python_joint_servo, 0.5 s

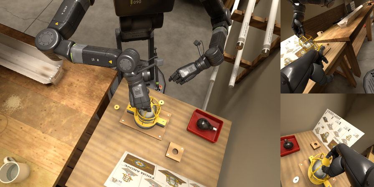R joints 77 36 -77 105 50 -71 79, 522 -61 198, 1 29 -96, 100 -4 0, 15, tips 15 26 124, 15 66 125, 7 45 63, -10 43 56, -22 42 51. L joints 10 42 -23 113 85 -63 -39, 347 122 58, -6 -35 -94, -36 88 -31, 27, tips 15 -18 124, 16 -76 125, 6 -44 74, -10 -40 66, -22 -39 60. Torso joints 391. Base. Camera 789 -173 947, -39 10 -91, 16 99 4
right.servo_j([1.343, 0.625, -1.345, 1.838, 0.877, -1.246, 1.378])
right.gripper.move(0.015)
right.move_thumb(0.015, 0.026, 0.124)
right.move_index(0.015, 0.066, 0.125)
right.move_middle(0.007, 0.045, 0.063)
right.move_ring(-0.010, 0.043, 0.056)
right.move_little(-0.022, 0.042, 0.051)
left.servo_j([0.181, 0.727, -0.398, 1.971, 1.478, -1.102, -0.686])
left.gripper.move(0.027)
left.move_thumb(0.015, -0.018, 0.124)
left.move_index(0.016, -0.076, 0.125)
left.move_middle(0.006, -0.044, 0.074)
left.move_ring(-0.010, -0.040, 0.066)
left.move_little(-0.022, -0.039, 0.060)
torso.move(0.391)
base.move(0.000, 0.000, 0.000)

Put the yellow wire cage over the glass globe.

right.servo_j([1.335, 0.627, -1.348, 1.840, 0.867, -1.241, 1.382])
right.gripper.move(0.000)
right.move_thumb(0.017, 0.045, 0.118)
right.move_index(0.018, 0.047, 0.119)
right.move_little(-0.021, 0.042, 0.051)
left.move_little(-0.021, -0.039, 0.059)
